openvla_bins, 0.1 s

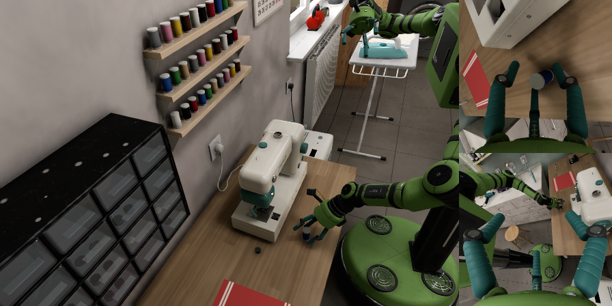R 455 -371 993, -19 89 -41, -98 -13 16, 102. L 263 276 1011, -53 65 55, 45 -33 83, 63. Camera 913, -11 -77 -63

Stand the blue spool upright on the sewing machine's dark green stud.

128 128 128 128 128 128 255 128 128 128 128 128 128 70
